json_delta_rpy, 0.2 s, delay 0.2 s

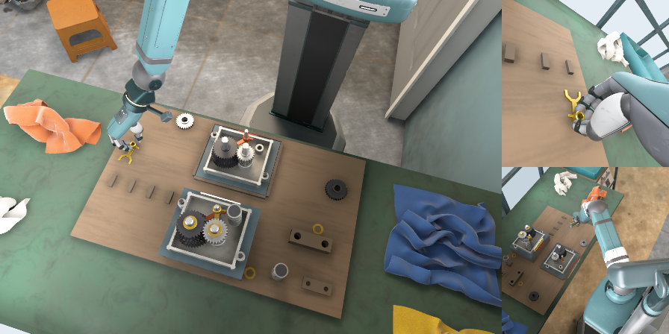R 583 -368 39, 0 0 -100, 80 -60 0, 9, tips 15 33 124, 24 59 125, 6 56 124. Base. Camera 864 81 858, -38 -13 -92, -38 93 3

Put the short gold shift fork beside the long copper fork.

{"arm": {"position": {"x": -9.0, "y": 24.3, "z": 25.9}, "rotation": {"roll": 0.0, "pitch": -0.1, "yaw": 1.1}, "grip": 0.00}}
